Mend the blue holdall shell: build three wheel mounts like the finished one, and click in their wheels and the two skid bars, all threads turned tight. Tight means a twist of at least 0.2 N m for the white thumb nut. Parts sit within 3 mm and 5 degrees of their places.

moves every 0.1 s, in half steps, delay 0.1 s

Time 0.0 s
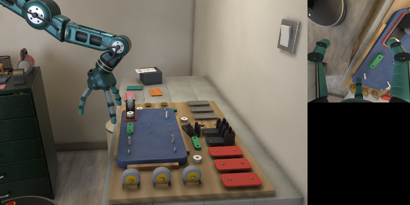C523 R456601464500600500600500500148t500416653i573542653m427542653e413518470

hold
R517504498498500488500t500506500i495497500m505497500
R539510497496500468500t500512500i490494500m510494500
R552506495496500459500t500511500i490494500m510494500
R558496494497498470500t500509500i491495500m509495500
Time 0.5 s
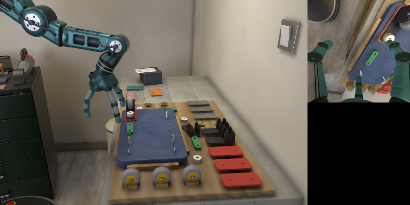C523 R461602463514599498599486500134t500425653i565538653m435538653e409524470

R566480496495490478500t500506500i491495500m509495500
R574456503490474473500t500505500i491495500m509495500
R565434515484452470500t500505500i491495500m509495500
R547412529478432476500t500507500i491495500m509495500
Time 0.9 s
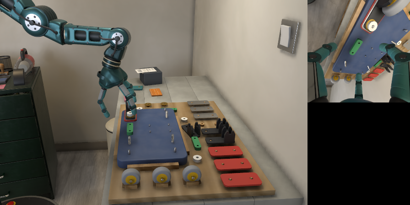C523 R476596463534594497593467514112t500433653i554531653m446531653e409524471

R529406541472418486500t500508500i490494500m509495500
R519410551469412494500t500508500i490494500m510494500
R510430556467410502500t500508500i490494500m510494500
R501456561466410509500t500508500i496498500m504498500
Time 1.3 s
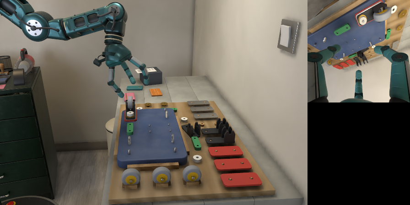C523 R482577472543590503565467569088t500443653i543525653m457525653e404529479

R485478565469410519500t500508500i495497500m505497500
R463494566472410533500t500509500
R448502567473410542500t500502499i495497499m505497499
R442504570476408545500t500512497i483490495m517490495
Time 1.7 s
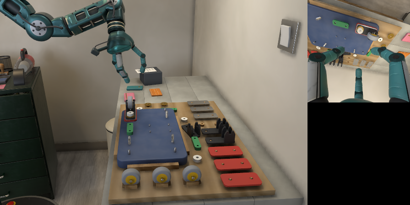C523 R477573485523597505511492599072t500453653i537522653m462522653e402530487

R460502578483406536500t500504500i500500499m501500500
R492502591491406521500t500509499i493496498m507496498
R517504607495404507500t500498501i508505502m492505502
R523508619498404501500
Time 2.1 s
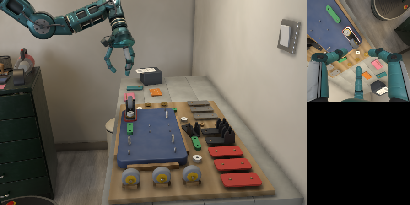C523 R470574503500600500447500585055t500461652i530517651m470517651e400530496

R519514628502404499500
R513522634502406499500
R504528634502408499500
R496532627502414499500
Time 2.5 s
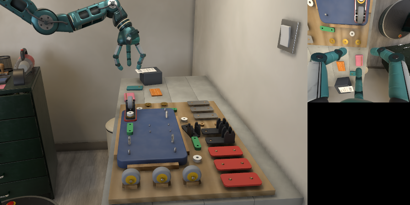C523 R474578529499600499405500531067t500458652i536521652m464521652e399528505

R492530607504430500500
R491524571504454500500
R495516537504474498500
R498508513
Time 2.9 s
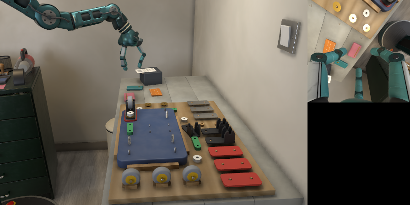C523 R472583549500600499401499487067t500458652i536521652m464521652e399524512

hold
hold
hold
hold
B502500498
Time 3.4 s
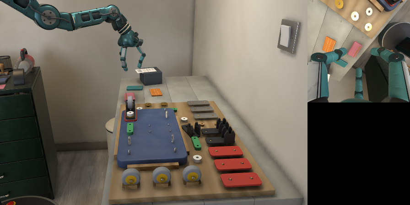C523 R472584550500600500401500485067t500458652i536521652m464521652e398525512

B510500489
B521500475
R507504496 B534499461
B545498448
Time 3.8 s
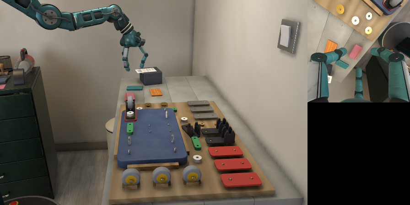C523 R477583545501600500401501488067t500458652i536521652m464521652e403525510

B554497438
R509504495 B560496431
B565496426
B568495424
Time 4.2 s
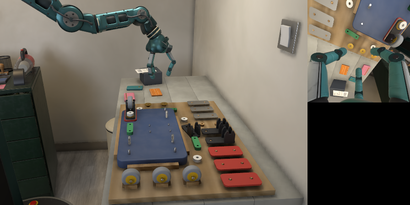C523 R509584515500600500400500505067t500458652i536521652m464521652e429525493

B568495423
R500498496 B565495426
B561496432
R496498500 B555497439
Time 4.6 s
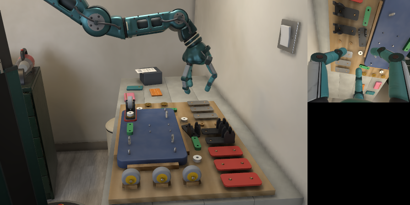C523 R541584469500600500404500527067t500458652i536521652m464521652e458524466

B546497449
B535498460
R496496505 B523499475
R495496507 B511499490
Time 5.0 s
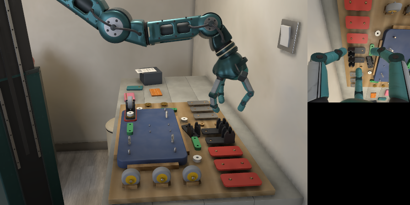C523 R557584433500600500409500542067t500458652i536521652m464521652e474525443

R496496509
hold
hold
hold
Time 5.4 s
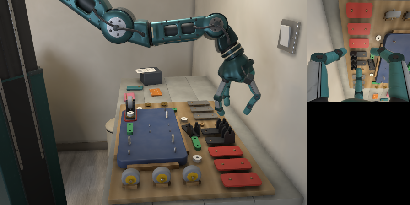C523 R558584430500600500410500544067t500458652i536521652m464521652e476524440

hold
hold
hold
hold
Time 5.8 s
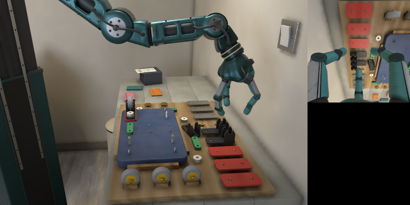C523 R558584429500600500410500544067t500458652i536521652m464521652e476525440

R498502501
R497506499
R499510498
R499510498
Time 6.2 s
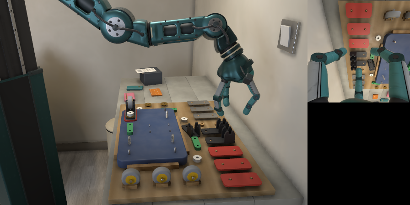C523 R558584429500600500410500544067t500458652i536521652m464521652e476525440

hold
hold
hold
hold
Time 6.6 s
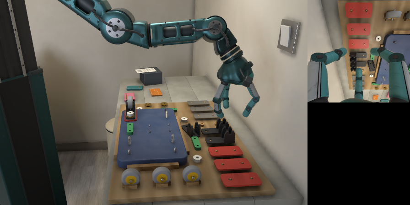C523 R558586429500600500410500544067t500458652i536521652m464521652e476525440

R500508500e500508500
R500524500e500524500
R500540500e500538500
R500550500e500544500
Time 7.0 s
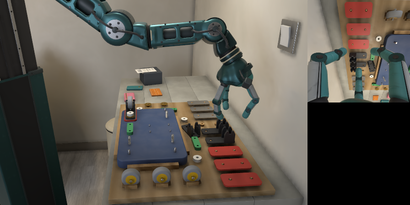C523 R558588429500600500410500544067t500458652i536521652m464521652e476527440

R500554500e500544500
R500548500e500542500
R500542500e500542500
R500540500e500542500
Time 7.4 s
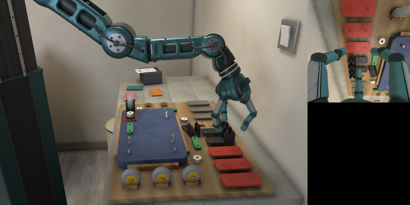C523 R558599429500600500410500544067t500458652i536521652m464521652e476536440

R500542500e500542500
R500542500e500542500
R500540500e500542500
R500534500e500542500
